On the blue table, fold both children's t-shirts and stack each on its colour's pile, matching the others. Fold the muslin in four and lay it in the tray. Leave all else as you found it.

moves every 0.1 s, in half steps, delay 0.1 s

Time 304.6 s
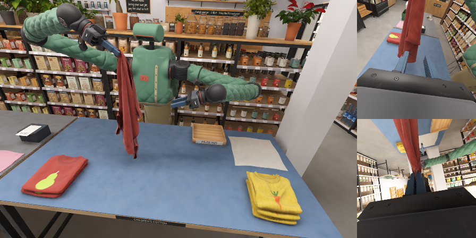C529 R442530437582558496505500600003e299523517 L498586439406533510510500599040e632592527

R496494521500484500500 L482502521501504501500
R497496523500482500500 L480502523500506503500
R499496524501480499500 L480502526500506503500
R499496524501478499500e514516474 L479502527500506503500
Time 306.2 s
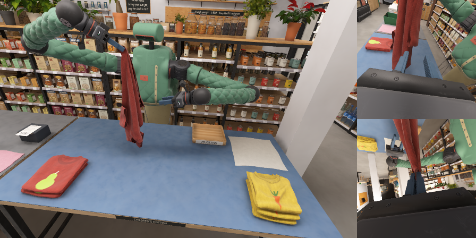C529 R441528455571557540451500587003e304532506 L482591458407526526527500596040e629597523

R496492524500478500500e522506477 L480502526501506501500
R496494524500480500500e521506479 L479502524500506503500
R496496524500480500500e521508479 L478502526500506503500
R496496524501478499500e522510477 L479502527500506503500
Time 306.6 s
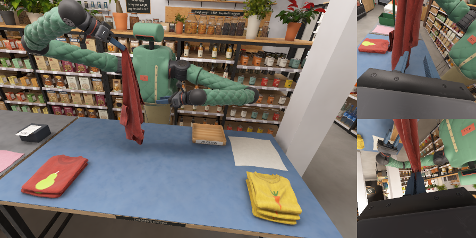C529 R440528460563558552437500577003e308532503 L478592463408524531532500595040e628600521

R495494523501478499500 L479504527500506503500
R495494523500480500500 L482504524500506503500
R493494521500482500500 L483502523501506501500
R494494520500484500500 L485500521501506501500
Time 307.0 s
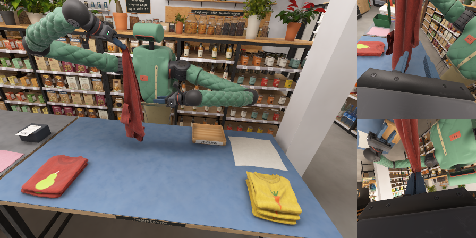C529 R440527464555557561426500567003e311533500 L474593468409522535536500593040e626602520

R496496516500488500500 L486500517e489508486
R496498510500492500500 L490500510499502501500e491504489
R497496506 L493498507
R497496506
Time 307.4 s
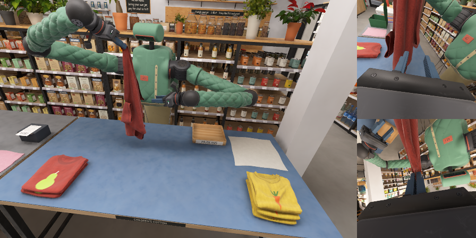C529 R439527466550557565420500561003e312533499 L472594471410521537538501592040e626602519

hold
R497498503
hold
hold
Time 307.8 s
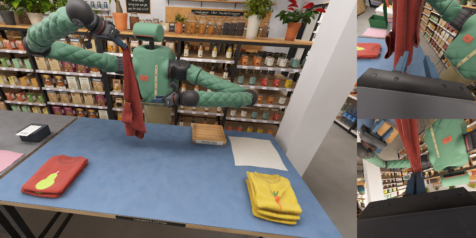C529 R439527466550557565420500561003e312534499 L471594471410521537538501592040e625602519

hold
R496498504
R493498504
hold
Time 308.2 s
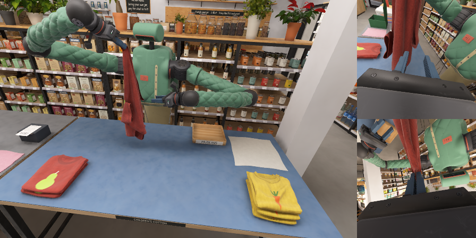C529 R439527466550557565420500561003e312534499 L472594471410521537538501592040e625602519

hold
hold
hold
hold
